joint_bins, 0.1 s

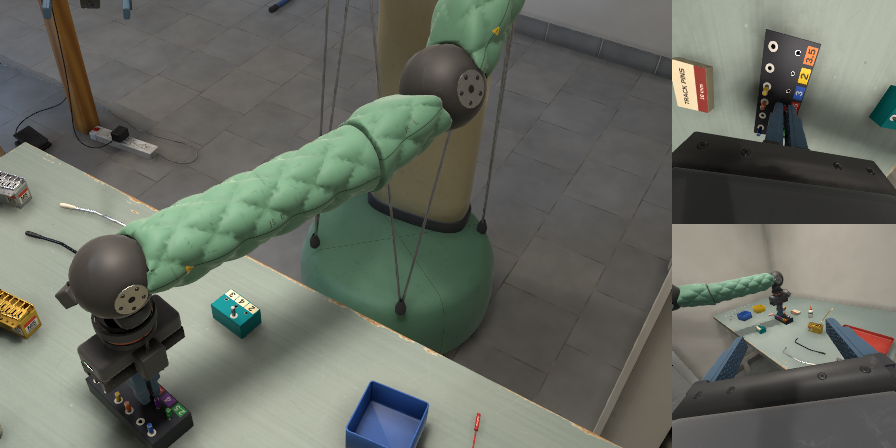R joints -26 25 22 130 -84 44 -65, 543 -371 261, 78 63 -7, 63 -77 11, 110. L joints 51 0 -34 47 26 -91 98, 978 35 49, 0 0 -100, -96 27 0, 5. Torso joints 830. Camera 1336 474 831, -65 -32 -69, -45 89 1

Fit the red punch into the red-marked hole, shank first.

128 128 128 128 128 128 128 255 128 128 128 128 128 128 128 46 128
